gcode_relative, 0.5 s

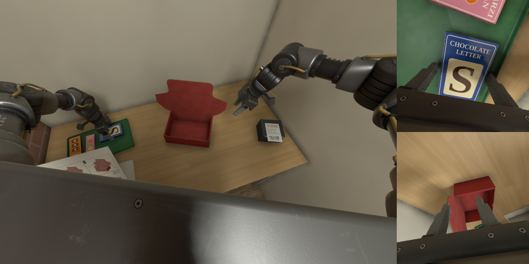R 581 -107 1010, 0 38 -93, -100 0 0, 50. L 478 581 805, 0 0 -100, 85 53 0, 95. Base. Head 8 60. Camera 115 9 1565, 49 7 -87, 14 -99 0

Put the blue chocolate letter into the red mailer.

T2 G91 G1 X0.7 Y1.0 Z-5.3 A0.0 B0.0 C0.0 S92.2
